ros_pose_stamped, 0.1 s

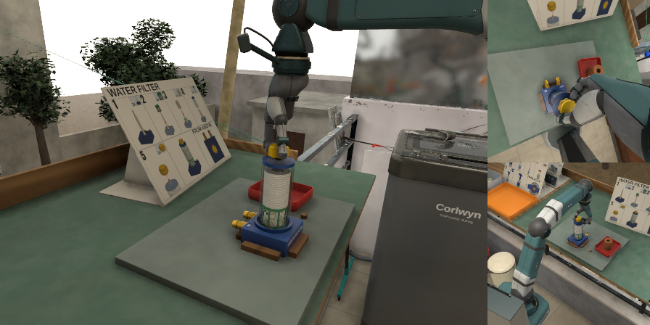R 577 -35 187, -23 56 -80, 30 -74 -60, 25, tips 14 28 126, 23 66 96, 5 69 102. Base. Camera 477 495 351, 28 -90 -32, -95 -31 4
pose: {position: {x: 0.5770, y: -0.0354, z: 0.1869}, orientation: {x: -0.930, y: -0.184, z: 0.061, w: 0.311}}
gripper: {position: 0.0253}
thumb: {thumb_x: 0.0144, thumb_y: 0.0276, thumb_z: 0.1264}
index: {index_x: 0.0226, index_y: 0.0665, index_z: 0.0958}
middle: {middle_x: 0.0045, middle_y: 0.0693, middle_z: 0.1016}
base: {forward: 0.0000, left: 0.0000, turn_left: 0.000}

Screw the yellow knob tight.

pose: {position: {x: 0.5794, y: -0.0353, z: 0.1860}, orientation: {x: -0.948, y: 0.036, z: -0.013, w: 0.316}}
gripper: {position: 0.0106}
thumb: {thumb_x: 0.0155, thumb_y: 0.0410, thumb_z: 0.1235}
index: {index_x: 0.0226, index_y: 0.0657, index_z: 0.0960}
middle: {middle_x: 0.0046, middle_y: 0.0678, middle_z: 0.1021}
